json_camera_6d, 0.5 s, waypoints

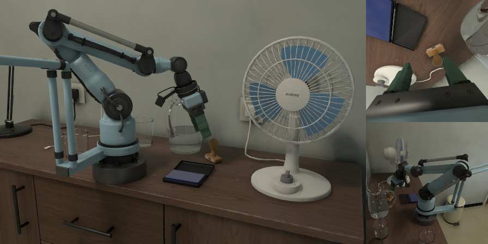R 59 24 1116, 35 89 30, -22 -24 95, 70. Camera 422, 0 -97 -25
{"arm": {"position": [0.059, 0.024, 1.116], "rotation": [-0.911, 0.398, -0.111, -0.218, -0.236, 0.947], "gripper": 0.070}}

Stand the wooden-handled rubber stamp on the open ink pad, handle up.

{"arm": {"position": [0.068, 0.024, 1.139], "rotation": [-0.739, 0.645, -0.196, -0.427, -0.223, 0.876], "gripper": 0.070}}
